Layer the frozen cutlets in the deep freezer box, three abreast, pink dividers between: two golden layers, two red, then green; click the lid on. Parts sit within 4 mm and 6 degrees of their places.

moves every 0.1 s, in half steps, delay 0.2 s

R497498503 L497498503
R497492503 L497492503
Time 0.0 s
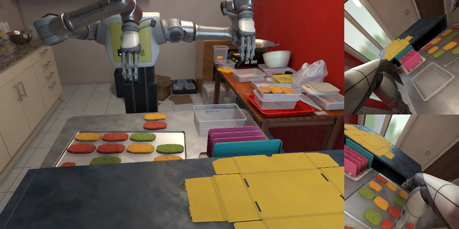C529 R464576471500600500501500400104t509490633i525612635m507613635r489613631e378543500 L575571516500600500499500600104t509510633i525388635m506387635r489387631e596568613

R497480503e504482500 L497478503e501480497
R496462502e504468500 L496460502e501462497
R496450502e504458500 L496450502e500454496
R497450503e504456500 L497450503e501454497
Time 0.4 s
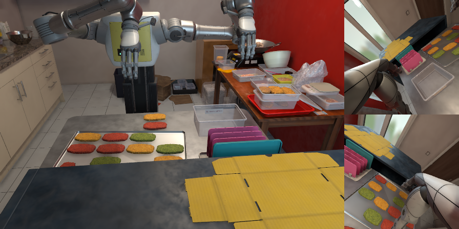C529 R464574471500600500501500400104t509490633i525612635m507613635r489613631e378541500 L575569516500600500499500600104t509510633i525388635m506387635r489387631e596567612

R499456503e504460500 L497456503e499458498
R499460503e504462498 L499460503e500458500
R499466503e502464499 L499466503e499460503
R497480503e502476499 L497478503e499472503
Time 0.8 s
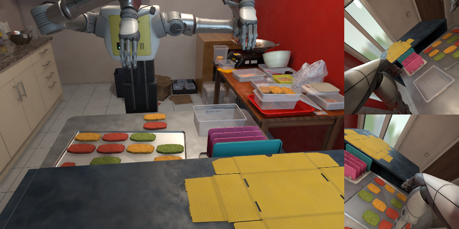C529 R464564471500600500501500400104t509490633i525612635m507613635r489613631e378532500 L575559516500600500499500600104t509510633i525388635m506387635r489387631e596558612

hold
L496498502
hold
hold
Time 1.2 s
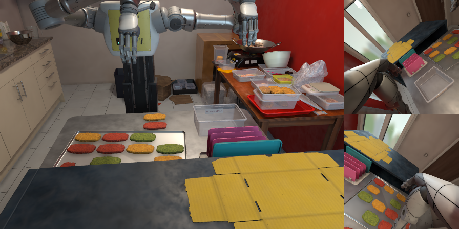C529 R464561472500600500501500400104t509490633i525612635m507613635r489613631e378527500 L575556516500600500499500600104t509510633i525388635m506387635r489387631e596553613

hold
B501504500
B502511501
B504521502
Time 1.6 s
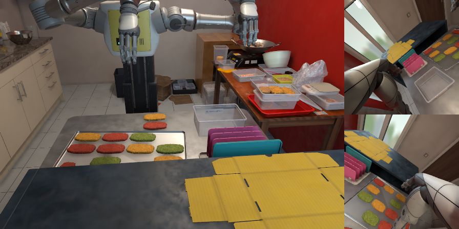C529 R464561471500600500501500400104t509490633i525612635m507613635r489613631e378527500 L575556516500600500499500600104t509510633i525388635m506387635r489387631e596553613

B506530504
B509538505
B510546505
B511551505
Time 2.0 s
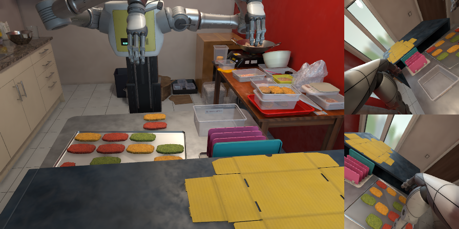C529 R471561470500600500501500400104t509490633i525612635m507613635r489613631e386527498 L582555515500600500499500600104t509510633i525388635m506387635r489387631e603553612

B511555506
B512558507
B512559507
B512558507
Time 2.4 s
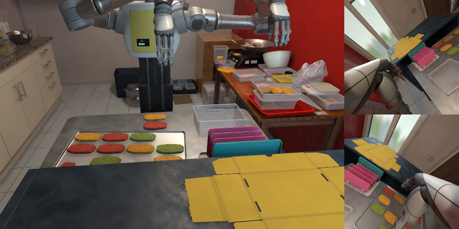C529 R495561466500600500503500400104t509490633i525612635m507613635r489613631e409527493 L605556513500600500497500600104t509510633i525388635m506387635r489387631e624553610

B512555506
B511551506
B510545505
B508538504
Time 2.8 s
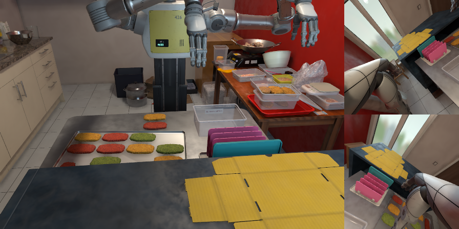C529 R523561463499600500505500400104t509490633i525612635m507613635r489613631e435527487 L632556512500600500495500600104t509510633i525388635m506387635r489387631e648553609

R493496503 B506530503
B504521503
B502512502
hold
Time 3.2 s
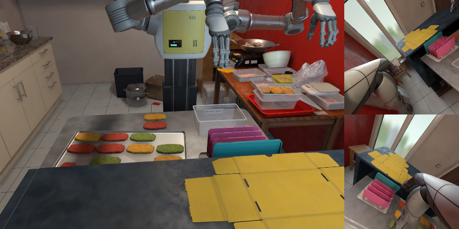C529 R542561460499600500506500400104t509490633i525612635m507613635r489613631e453527484 L651556510500600500494500600104t509510633i525388635m506387635r489387631e665553608

hold
hold
hold
hold
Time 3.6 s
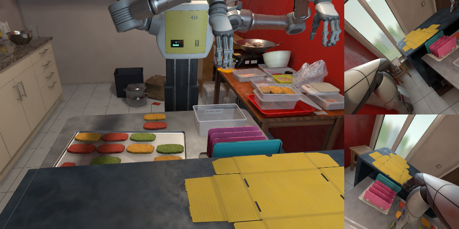C529 R544561460500600500506500400104t509490633i525612635m507613635r489613631e456527484 L652556511500600500494500600104t509510633i525388635m506387635r489387631e668553608

hold
hold
hold
hold
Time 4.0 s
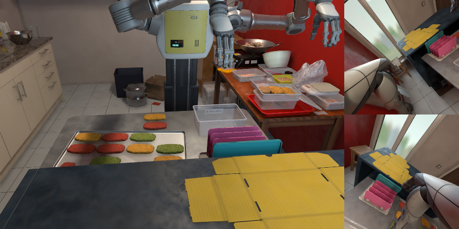C529 R545561460499600500506500400104t509490633i525612635m507613635r489613631e457527484 L653556511500600500494500600104t509510633i525388635m506387635r489387631e668553609

L496498502
R499498503 L499506494497498503500
L497516479495494509500e501516493
L494528463491490513500e500528487
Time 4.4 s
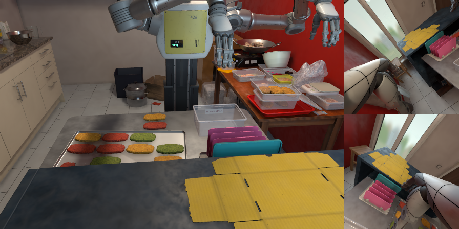C529 R544561460500600500506500400104t509490633i525612635m507613635r489613631e457527484 L652556510500600500494500600104t509510633i525388635m506387635r489387631e668553609

L491540447487486519500e499536478
L484550432484484523500e497546470
L474558420482482528500e496554462
L460564408479484532500e493560457
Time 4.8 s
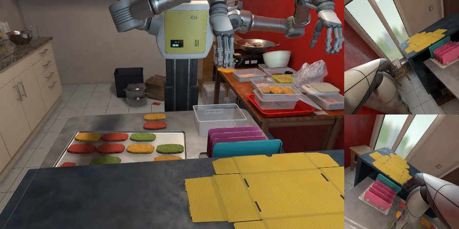C529 R544561460500600500506500400104t509490633i525612635m507613635r489613631e457527484 L651563501488599493485505599104t509510633i525388635m506387635r489387631e668558606

L444568403478486534500
L426568402478490534500e486568445
L410566405480494533500e483566440
L395560412480498533500e480562437
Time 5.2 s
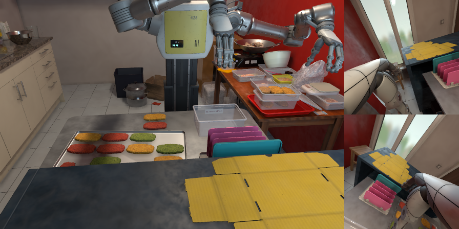C529 R544561460500600500506500400104t509490633i525612635m507613635r489613631e457527484 L642577481468592479473513595104t509510633i525388635m506387635r489387631e667569597

L387550422482502533500e478556438
L384540435486506531500e477548440
L388532448488508526500e478540444
L402524464490508520500e481530454
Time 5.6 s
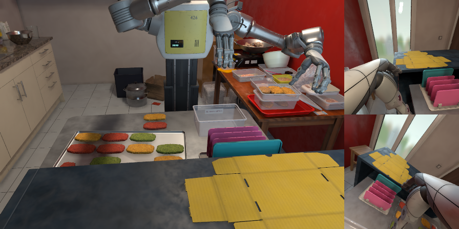C529 R544561460500600500506500400104t509490633i525612635m507613635r489613631e457527484 L620588462448580469469517594104t509510633i525388635m507387635r489387631e663580585

L421518477492508517500e484524466
L446508488494506511500e489516476
L472504496e495506485
L489500501499500503500e497504495
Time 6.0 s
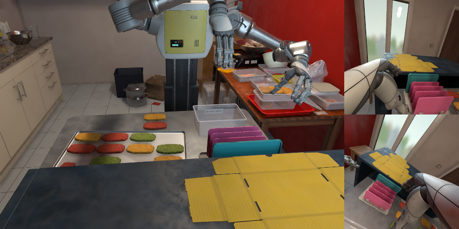C529 R544561460500600500506500400104t509490633i525612635m507613635r489613631e457527484 L601593455436570468473518594104t509510633i525388635m507387635r489387631e659586575

hold
hold
hold
hold
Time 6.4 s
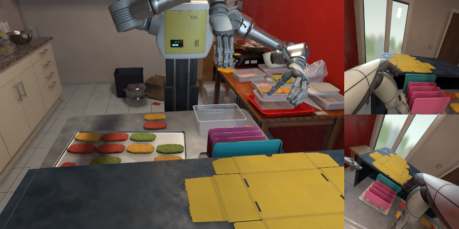C529 R544561460500600500506500400104t509490633i525612635m507613635r489613631e457527484 L599593454434568468472518594104t509510633i525388635m506387635r489387631e659587574

L497496503
L495494504
hold
L497496503
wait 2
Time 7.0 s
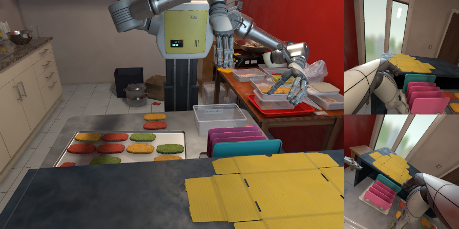C529 R544561460500600500506500400104t509490633i525612635m507613635r489613631e457527484 L599593455434568468472518594104t509510633i525388635m506387635r489387631e659587574

hold
Lr500509501
Lr499540495
Li501500500r500565467
Lr501554447
Lr502524454
hold
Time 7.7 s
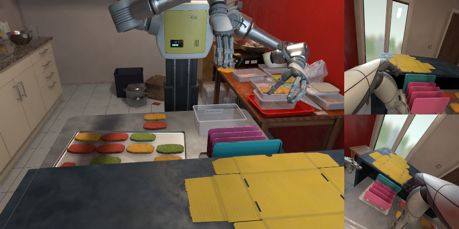C529 R544561460500600500506500400104t509490633i525612635m507613635r489613631e457527484 L599593455434568468472518594104t509510633i525388635m506387635r487433622e659587574

Lr500501492
Lr500499495
R497500503 Lr500499496
R496502506502498499500
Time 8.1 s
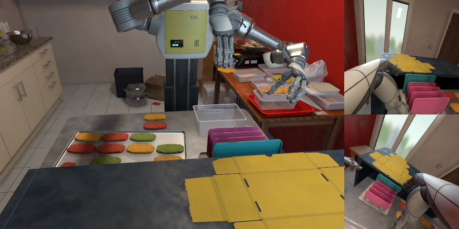C529 R544561460500600500506500400104t509490633i525612635m507613635r489613631e457527484 L599593455434568468472518594104t509510633i526388635m506387635r489458575e659587574

R498508510506496499500
R496514515509492500500e497508499
R496520520513490500500e491504500
R497526526520486500500e488512499
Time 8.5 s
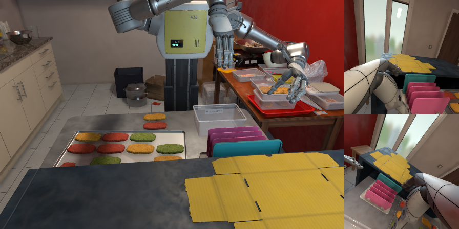C529 R544562461500600502508502400104t509490633i525612635m507613635r489613631e456528483 L599593455434568468472518594104t509510633i526388635m506387635r489457572e659587574

R498530534523484498500e490518498
R496534539527480496500e484516499
R495534546532480494500e479520498
R495532551536478492500e479526498
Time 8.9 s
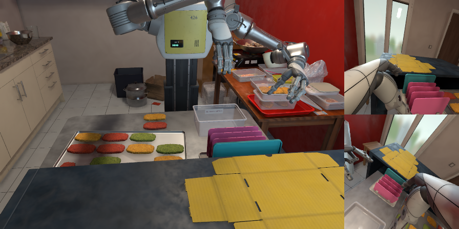C529 R544567466499599515517515403104t509490633i525612635m507613635r489613631e454530483 L599593455434568468472518594104t509510633i526388635m506387635r489457572e659587574

R497530556539478489500e478526499
R498526558543478484500e471528500
R499518560547478478500e470530501
R502506561549482473500e466530503 Le500498496
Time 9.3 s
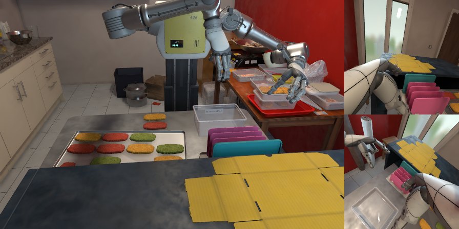C529 R544574477500592538533536413104t509490633i525612635m507613635r489613631e449534483 L598593455434568468472518594104t509510633i526388635m506387635r489457572e659587574

R509492558550488466500e464534503
R523470551552498456500e464532503
R544440537552512445500e465528505
R557414518551528439500e468530506
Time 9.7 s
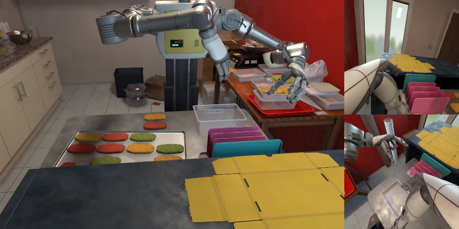C529 R546575491508574567552554434104t509490633i525612635m507613635r489613631e442539484 L599593455434568468472518594104t509510633i526388635m506387635r489457572e659587574

R559392495551540439500e468524506
R552382474555548442500e472522506
R540380448558554445500e472520506
R526378422559560446500e469516510
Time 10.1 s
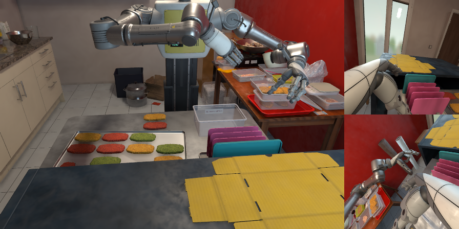C529 R558558495543536583564552444104t509490633i525612635m507613635r489613631e435543485 L599593455435568468473518594104t509510633i526388635m507387635r489457572e659587574

R505396396563566451500e469524510 Le496504495
R483412373568570456500e469520510
R462442355572572460500e471522509
R443468343572574465500e474518510
